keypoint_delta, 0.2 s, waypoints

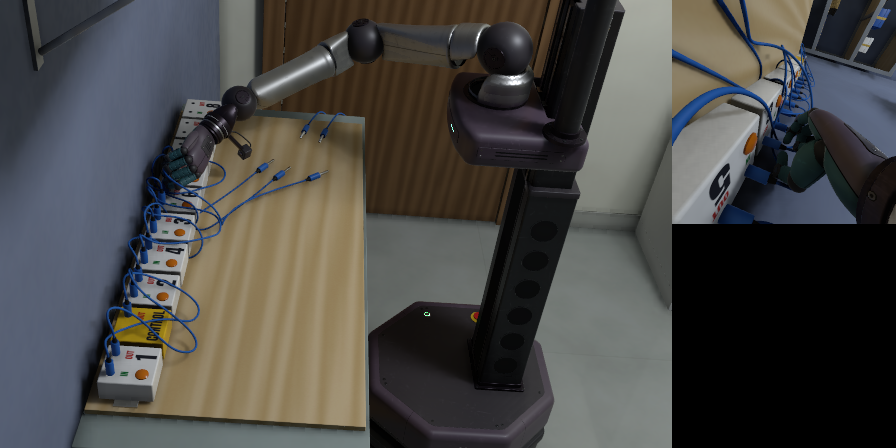R -291 1019 1430, -88 44 -20, 22 0 -98, 5, tips 18 33 106, 18 61 107, 6 44 71, -10 41 63, -22 40 56. Base. Camera 1111, 5 61 79, 100 -7 0

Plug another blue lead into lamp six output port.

R504497500498500509501500492t500495502i499506500m500499502r500500502l501500502 B500500500
